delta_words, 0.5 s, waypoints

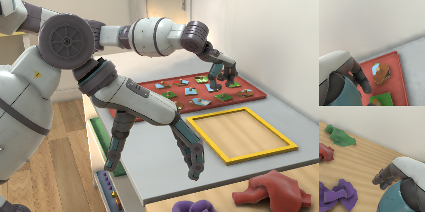R -30 391 636, 0 100 0, 99 0 -12, 119, tips 21 -14 152, 30 130 154, 6 130 155. L 211 607 1508, 2 100 3, -77 3 -63, 10, tips 24 -37 133, 26 -79 135, 9 -55 93. Base. Camera 654, -2 41 91, 100 4 0

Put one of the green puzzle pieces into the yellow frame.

R right 0 L right 3 down 35 away 1 tipaway 0 open 1t500500500i500500500m500500501 B500500500
